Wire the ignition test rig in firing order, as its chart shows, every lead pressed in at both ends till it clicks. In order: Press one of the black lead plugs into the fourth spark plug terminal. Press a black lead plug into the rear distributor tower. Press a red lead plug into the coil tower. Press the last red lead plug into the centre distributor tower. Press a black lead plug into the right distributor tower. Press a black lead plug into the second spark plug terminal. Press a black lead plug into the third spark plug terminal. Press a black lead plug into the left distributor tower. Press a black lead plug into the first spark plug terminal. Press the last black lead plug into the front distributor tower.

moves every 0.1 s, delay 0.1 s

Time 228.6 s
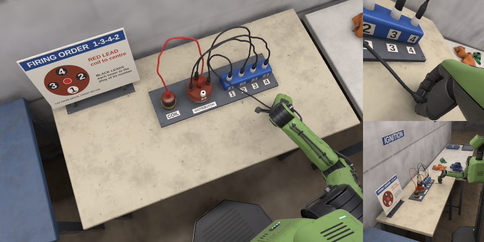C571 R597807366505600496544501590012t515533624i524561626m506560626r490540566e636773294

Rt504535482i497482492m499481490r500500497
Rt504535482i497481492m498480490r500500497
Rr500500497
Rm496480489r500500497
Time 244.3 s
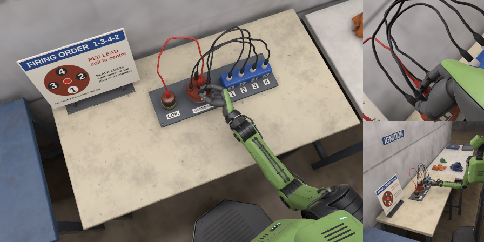C571 R520780374405508530529490595008t517536623i524560625m501558624r490544556e600786278

hold
R501516500
R501517500
R501518500
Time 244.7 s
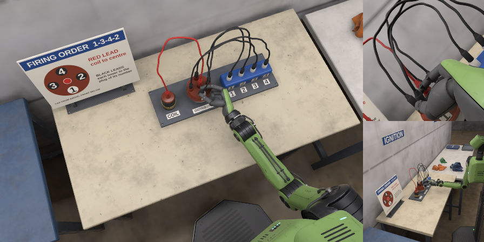C571 R520780374405508530529490595008t517536623i524560625m501558624r490544556e600786278

hold
hold
R500508500498500499500t502528487i497484494m504485493
R499499500499500499500t500511496i499494498m502494498
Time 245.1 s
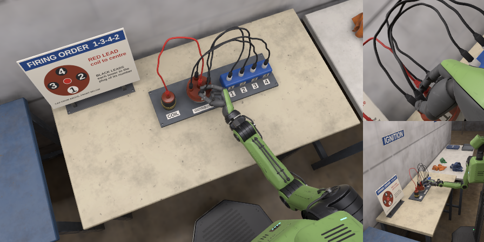C571 R520780374405508530529489595008t518536623i524561625m502558624r490544556e600786278

R499496500500500500500t499499500i500501500m498500500
R500495500499500501500t499498500i500502500m496501500
R505495501495500503500t499498500i500503500m498503500
R508494503491501505500t499498500
